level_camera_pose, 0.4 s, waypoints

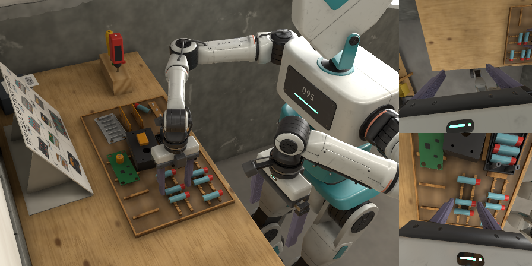R -24 1111 988, 0 100 0, 90 0 43, 72. L 208 893 703, 0 100 0, -50 0 86, 128. Base. Camera 1154, 3 67 74, 100 -5 0
R494778497500600500590500543072 L552723426500600500450500586128 B500500500

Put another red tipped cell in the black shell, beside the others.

R494778497499600500590501544059
